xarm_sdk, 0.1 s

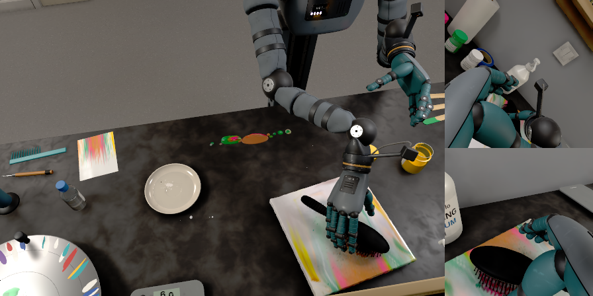R 669 -64 83, 45 23 -86, 66 -74 15, 96, tips 15 -12 123, 22 106 124, 4 107 126, -13 107 122, -28 104 102. L 453 46 255, 61 -79 -12, -78 -62 9, 96, tips 15 12 123, 21 -106 124, 4 -106 125, -13 -107 122, -28 -104 102. Camera 903 -380 841, -56 4 -83, 14 99 -5
right.set_servo_cartesian([669.3, -64.3, 82.7, 170.3, -28.7, 46.6])
right.set_gripper_position(850)
right.move_thumb(14.9, -12.3, 122.7)
right.move_index(21.5, 105.7, 124.2)
right.move_middle(3.5, 106.6, 125.9)
right.move_ring(-12.6, 106.8, 121.7)
right.move_little(-28.3, 104.2, 102.4)
left.set_servo_cartesian([453.2, 45.9, 255.4, 142.2, -81.4, -14.3])
left.set_gripper_position(850)
left.move_thumb(15.0, 12.0, 123.1)
left.move_index(21.1, -105.6, 124.2)
left.move_middle(4.0, -106.2, 125.3)
left.move_ring(-12.6, -106.9, 121.5)
left.move_little(-28.1, -104.4, 102.2)

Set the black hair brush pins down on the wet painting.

right.set_servo_cartesian([662.6, -66.4, 116.2, 170.4, -28.8, 46.5])
right.move_thumb(14.9, -12.3, 123.5)
right.move_index(21.4, 105.0, 124.5)
right.move_middle(3.6, 106.8, 125.9)
right.move_ring(-12.5, 107.1, 121.8)
right.move_little(-28.1, 103.6, 102.5)
left.set_servo_cartesian([453.2, 46.0, 255.3, 142.5, -81.5, -14.6])
